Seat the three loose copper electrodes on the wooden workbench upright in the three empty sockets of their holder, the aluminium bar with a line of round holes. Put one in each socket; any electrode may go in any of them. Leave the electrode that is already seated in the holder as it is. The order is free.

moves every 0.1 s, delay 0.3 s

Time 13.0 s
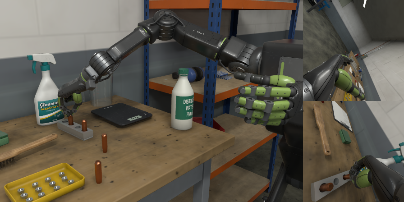C517 R428583483488596525401488496000t516544621i523554624m506551621r490542556l478541551e513511519 L541530376404484521523495597096t515512623i521394624m504394625r487393622l472396602e633593358

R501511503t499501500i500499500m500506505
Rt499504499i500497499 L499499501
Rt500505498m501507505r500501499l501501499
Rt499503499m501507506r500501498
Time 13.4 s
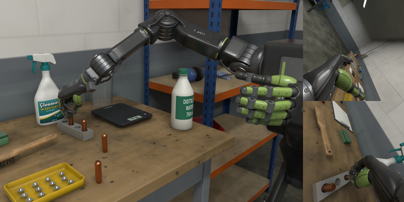C517 R428584482487596525401488496000t516541623i523555625m505546618r490542558l478541553e512511518 L542530376404484521522495597096t515512623i521394624m504394625r487393622l472396602e633593358

Rt499502500i500499500l500501499
R502504503t499498500i500503500m501511506r500499501l501499501e499504503
R502498502t498491501i501509501m501516507r500498503l501498503e501501504
R502493500t498486502i501512501m501519507r500498507l501498506e502499503
R502489499i500510501m500518506
R503491499m500512503r500500504l500500504
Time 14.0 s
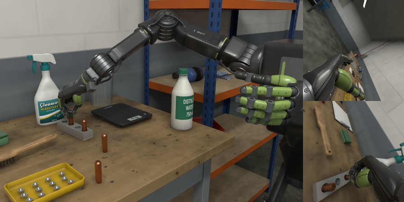C517 R428584482488596525401488496000t517542623i523554624m506547619r490542558l478541552e512511518 L541530376404484521523495597096t515512623i521394624m504394625r487393622l472396602e633593358

Rt500497500m500507501r500500502l500500502
Rm500500499r500500502
hold
R501498500t500496500i500503500m500501500
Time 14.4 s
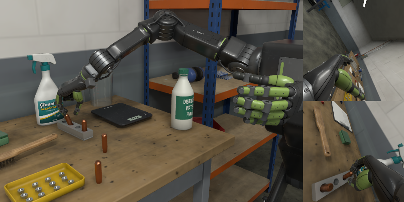C517 R428581482488596525401489496023t515529625i524566625m506567626r490540564l479539558e513511519 L541530377404484522523495597096t515512623i521394624m504394625r487393622l472396602e632593358

R498498501t500497500m500502500
R495498502
R492501504
R492504504
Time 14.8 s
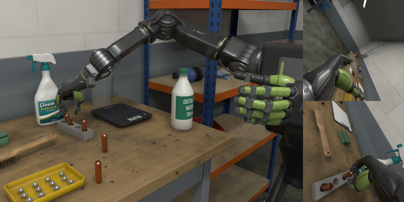C517 R428581482488596525401489496027t515526624i523568625m506569625r490540566l479539559e513511519 L541530376404484521523495597096t515512623i521394624m504394625r487393622l472396602e633593358

R497509502
R503512501
R506512500
R505508500
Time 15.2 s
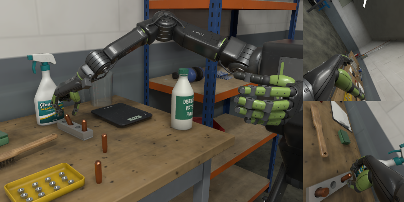C517 R425583483489596525401489496030t515525624i523569625m506570625r490540566l479539559e512512518 L541530376404484521522495597096t515512623i521394624m504394625r487393622l472396602e633593358

R503503500
hold
hold
Rt500506500i500494500m500494500
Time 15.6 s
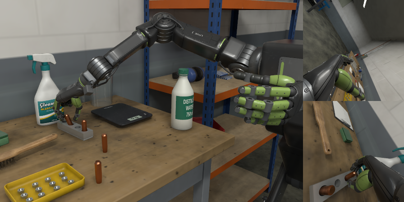C517 R426588483488596525401489496030t515525624i523569625m506570625r490540566l479539559e511513517 L541530376404484521523495597096t515512623i521394624m504394625r487393622l472396602e633593358

Rt500512500i500488500m500488500
Rm500488500
Rt500504499i500498499m500498499r500500499
Rt501510497i499496498m500498498r500500497l500500498
Rt502516494i499493497m500496497
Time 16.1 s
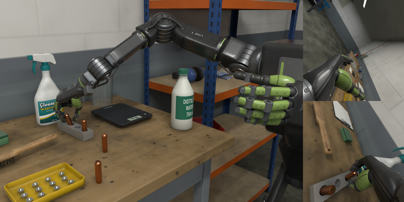C517 R426588483488596525401489496019t515530624i524564626m506564625r490540566l479539559e511513517 L541530376404484521523495597096t515512623i521394624m504394625r487393622l472396602e633593358

Rt502516495m500494498r500500497l501500497
R502498500i498491497m500494497r500500497
Ri498491497r500500497l501501497
Rm499494498r500500497
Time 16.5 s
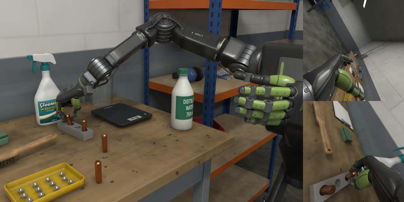C517 R426588483488596525401489496010t515535624i524561625m506560624r490540564l479539558e511513517 L541530376404484521523495597096t515512623i521394624m504394625r487393622l472396602e633593358

Rr500500497l500500498
R501498501500500501500l500500498
R503496501498500505500m500495498r500501497l500500498
R506495501496500509500
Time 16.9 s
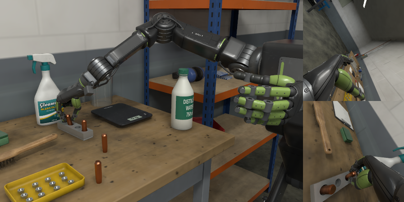C517 R426588483488596525401489496009t515535624i524560625m506559624r490540560l479540555e511513518 L541530376404484521523495597096t515512623i521394624m504394625r487393622l472396602e633593358

R508495501495500511500
R508497500496500511500r499501499l500501499
R505500499498500507500
R502502499
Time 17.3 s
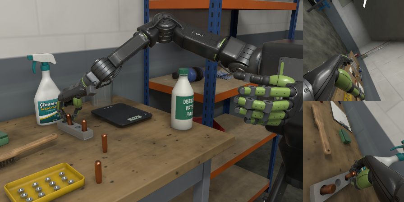C517 R427587484482596522402482497009t515535624i524560625m506558624r491541557l479540552e513513521 L541530376404484521523495597096t515512623i521394624m504394625r487393622l472396602e633593358

Ri498491497m500496498r500502499l500501499
hold
R502498500
hold
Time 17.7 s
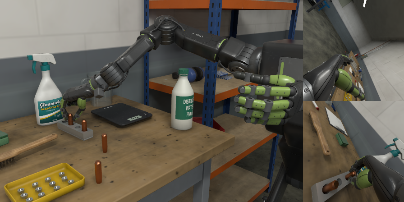C517 R428588484472594519404472498009t515535624i524560625m506558624r490542557l479541552e514516525 L541530376404484522523495597096t515512623i521394624m504394625r487393622l472396602e633593358

hold
hold
Rt502511496i499493498m500497499
Rt501504499i500498500m500499500
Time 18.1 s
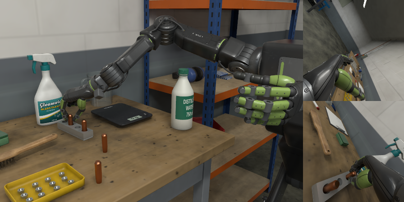C517 R428588484472594519404472498009t515535624i524560625m506559624r490543556l478542551e514516525 L541530376404484521523495597096t515512623i521394624m504394625r487393622l472396602e633593358

Rt500499500i500501500m500501500
Rt500497500i500503500m500503500
Rt500495500i500505500m500505500
Ri500504500m500504500
Ri500501500
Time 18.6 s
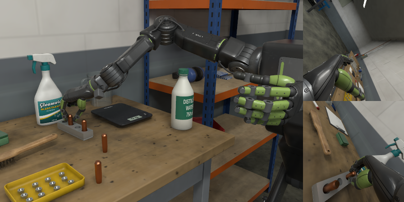C517 R428588484472594519404472498011t515534624i524561626m506559625r490543556l478542551e514516525 L541530376404484521523495597096t515512623i521394624m504394625r487393622l472396602e633593358

hold
hold
R502494500
R502487500t500494500i500505500m500505500r500499502l500499501
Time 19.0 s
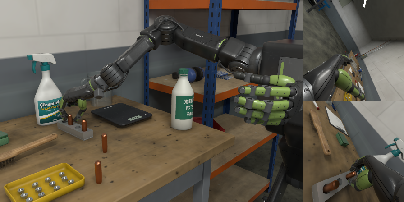C517 R428588484472594519404472498020t515530624i524566625m506564625r490543556l478542551e514516525 L541530376404484521523495597096t515512623i521394624m504394625r487393622l472396602e633593358

R502477499t500492500i500507500m500508500r500498504l500498504
R504471495r500497505l500499503
R511470481499497500500r500499506l501499505e504490501
R518474467498494500500m500501501
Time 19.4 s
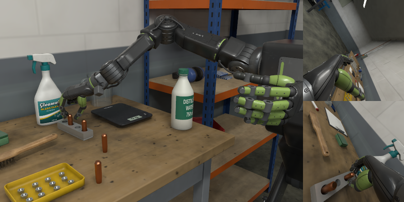C517 R428585484472594518404472498025t515527624i524567625m506567625r490543557l478541551e514515526 L541530376404484521523495597096t515512623i521394624m504394625r487393622l472396602e633593358

R523483458497491500500i500501500r500501503l500500503
R525491455496489500500t500499500r500500502l500500502
R526496454496488500500r500500502l500500502
R526498455496488500500
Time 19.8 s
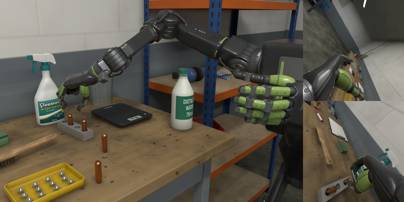C517 R433574474471595515404472493035t515522624i524572625m506572625r490541563l479540557e516510526 L541530376404484521523495597096t515512623i521394624m504394625r487393622l472396602e633593358

R526498454496488500500r500499501
R526499454496488500500
R526499454495488500500e495498484
R525498454495488499500e495499483
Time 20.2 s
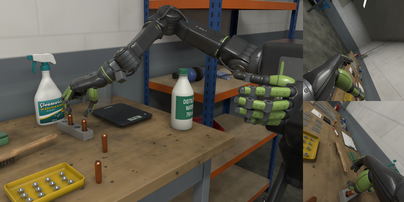C517 R444573453470595504407471477036t515521624i524573625m506572626r490541565l478540559e516506521 L541530376404484521522495597096t515512623i521394624m504394625r487393622l472396602e633593358

R525498454496487499500l500499501e495498480
R525498454496488500500
R526500454496488500500
R525502455496489500500
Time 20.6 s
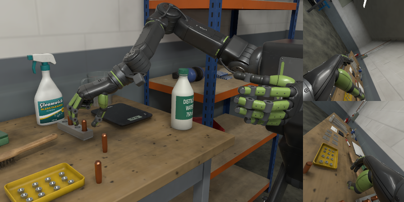C517 R454573433470595493412470463036t515521624i524573625m506572626r490540566l478540559e514505514 L541530376404484521522495597096t515512623i521394624m504394625r487393622l472396602e633593358

R522506460497493500500
R518509467498496500500
R512509481
R506508492
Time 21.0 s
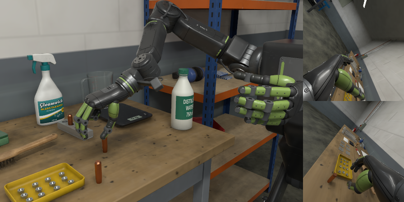C517 R464574413472595484419468451036t515521624i524573625m506572626r490540566l478539560e512503503 L541530376404484521522495597096t515512623i521394624m504394625r487393622l472396602e633593358

hold
hold
hold
hold
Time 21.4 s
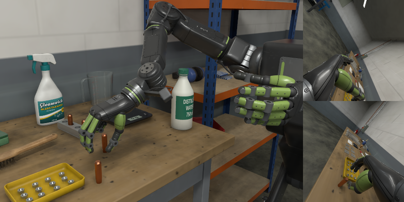C517 R468578405473595482420468449036t515521624i524573625m506572626r490540566l478539560e510504495 L541530376404484521522495597096t515512623i521394624m504394625r487393622l472396602e633593358

R501499500
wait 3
R501501500
R501505499t500504501i500496500m500496500
R500511499t501503500i500498500m500497499l501500499
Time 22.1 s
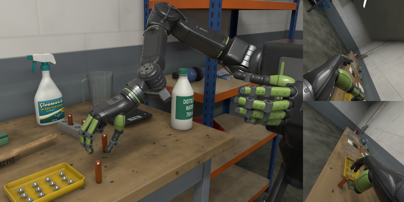C517 R468578406473595482420467449036t515521624i524573625m506572626r490540566l478539560e510505495 L541530376404484521523495597096t515512623i521394624m504394625r487393622l472396602e633593358

R500516499t500503500i500496500m500497500l501500500
R501519499t501505499i499497499m500497499l500500499
R501518499t500499500i500499500m501500500l500501500
R501513500t500504499i500498499m500498499
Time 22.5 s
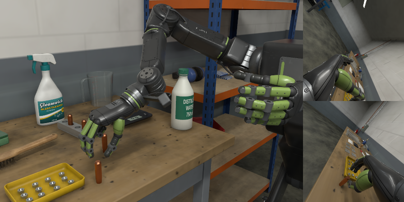C517 R467582405473595482420467449030t515524624i524570625m506569625r490540566l479539559e509506494 L541530376404484521523495597096t515512623i521394624m504394625r487393622l472396602e633593358

R501507500t500499500i500501500m500501500
R502503501
Rt500498501i500501501m500501501
Rl500499500
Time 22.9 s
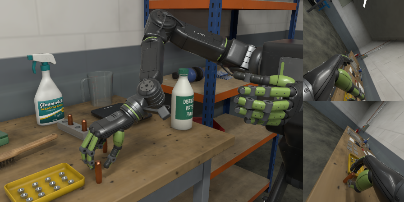C517 R467589405473595482420468449026t515527624i524567625m506567625r490540566l479539559e507511492 L541530376404484521522495597096t515512623i521394624m504394625r487393622l472396602e633593358

Rt500504500i500496500m500495500
Rt500505500i500495500m500496500
Rt500506499i500497499m500497499r500500499l500500499
Rt500503500i500496500m500496500r499500500l501500500
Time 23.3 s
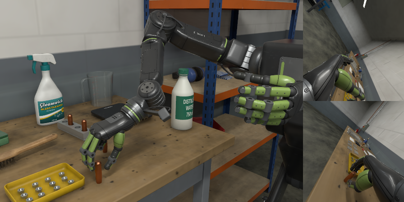C517 R467590405473595482420467449028t515525624i524568626m506568625r490540566l479539559e507512492 L541530376404484521523495597096t515512623i521394624m504394625r487393622l472396602e633593358

R501498500t500503500i500496500m500495500
Rr500500501l500500501
Rt500503500i500495500m500495500
Rt500504500
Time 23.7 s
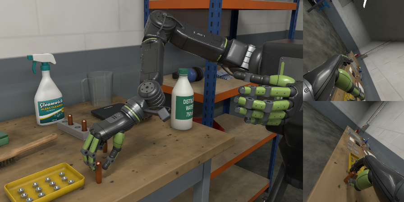C517 R467590405473595482420467449017t515531624i524563625m506563625r490540565l479539559e507512492 L541530376404484521523495597096t515512623i521394624m504394625r487393622l472396602e633593358

Rt500505499i500498499m500498499r500500499l500500499
Rt501511496i499496498m500496497r500500497l501500497
Rt501517494i498494497m500493496
Rt501515495r500500497l501501497
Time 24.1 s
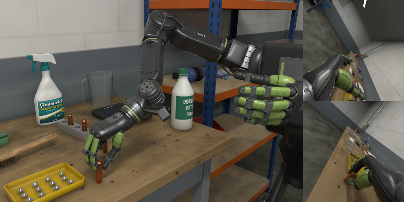C517 R467589405473595482420467449012t515532625i524559626m506559626r490540566l478539560e507511492 L541530376404484521523495597096t515512623i521394624m504394625r487393622l472396602e633593358

Rt501515495i499492498m499492497r500500497l501501497
Rr500500497
Rr500500497l500500498
Rm500493497r500500497l500500498
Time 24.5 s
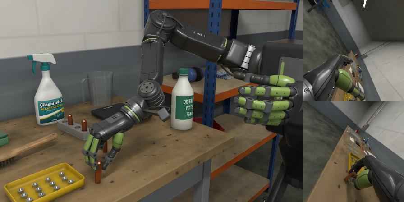C517 R467590405473595482420467449009t515534624i523559625m507559625r490540563l479539556e507511492 L541530376404484521523495597096t515512623i521394624m504394625r487393622l472396602e633593358

R501493500
R501487500r500501498l500501498e501497503
R500479502
R498474507500501500500
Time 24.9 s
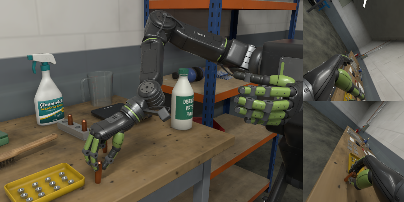C517 R467589405473595482420468449009t515534624i524558625m506557625r490540559l479540553e507511492 L541530376404484521523495597096t515512623i521394624m504394625r487393622l472396602e633593358

R491470520500503500500r499501499l500501499
R484471532501505499500
R479478542501506499500
R477485546500508499500i498493497r500501499
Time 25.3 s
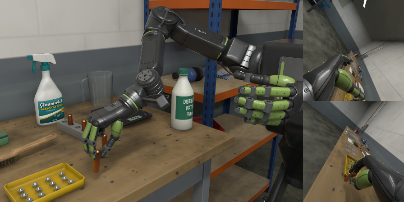C517 R466581407473595482420467450009t515534624i524558625m506557625r490541558l479541552e508508495 L541530376404484521523495597096t515512623i521394624m504394625r487393622l472396602e633593358

R475491548501509498500
R474493548501509498500e506508531
R475493548501509499500
R476493548501509499500
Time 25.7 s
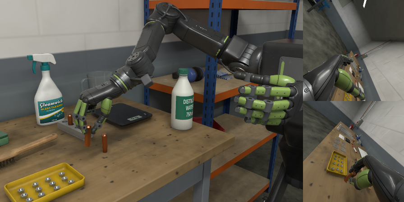C517 R456573426473595485414469459009t515534624i524558625m506557625r490542556l478542551e512504509 L541530377404484522523495597096t515512623i521394624m504394625r487393622l472396602e633593358

R475493548501509499500
R475493548501509499500
R475493548501509499500
R475493548501509498500e505511517
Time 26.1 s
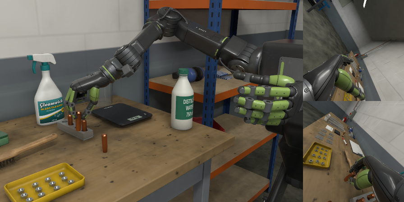C517 R445570447474596490409472470009t515534624i524558625m506557625r490542556l478542551e515508522 L541530376404484522523495597096t515512623i521394624m504394625r487393622l472396602e633593358

R475494549501510498500e504512515
R475496548501509499500
R476503546501508499500
R478511542501507499500
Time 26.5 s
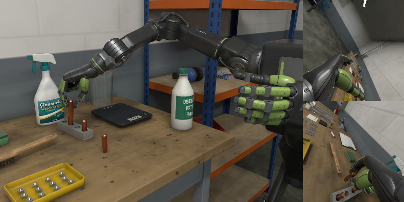C517 R433568468475597494405474482009t515534624i524558625m506557625r490542556l478542551e518512531 L541530376404484522523495597096t515512623i521394624m504394625r487393622l472396602e633593358

R485519531
R492523518500502501500
R498518508
R501510502
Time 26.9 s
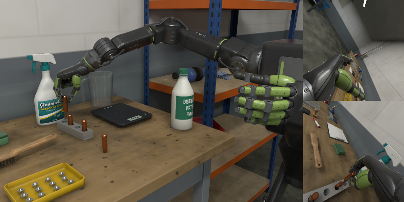C517 R423572487477597498403477493009t515534624i524558625m506557625r490542556l478542551e519517535 L541530376404484521523495597096t515512623i521394624m504394625r487393622l472396602e633593358

R502503499
hold
hold
hold
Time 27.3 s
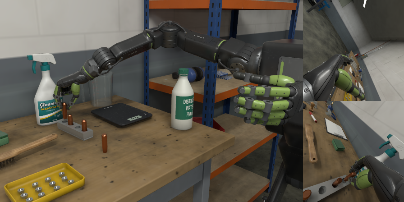C517 R421579491476597498403476494009t515534624i524558625m506557625r490542556l478542551e518520536 L541530376404484521523495597096t515512623i521394624m504394625r487393622l472396602e633593358

Rt500516495m500495498r500501499
hold
hold
R501500501
R500502502
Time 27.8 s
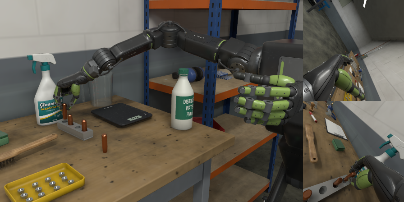C517 R421579490476597498403476494009t515534624i524558625m506558625r490542556l478542551e518520536 L541530376404484521522495597096t515512623i521394624m504394625r487393622l472396602e633593358

R500504502
R500506501
R501508501
R502508500
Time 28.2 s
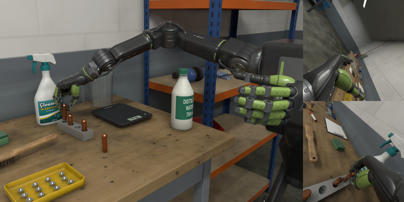C517 R421581491476597498403476494009t515535624i524558625m506558625r490543556l478542551e518520535 L541530376404484521523495597096t515512623i521394624m504394625r487393622l472396602e633593358

R502507500
R502507500
R502506500
R502504500
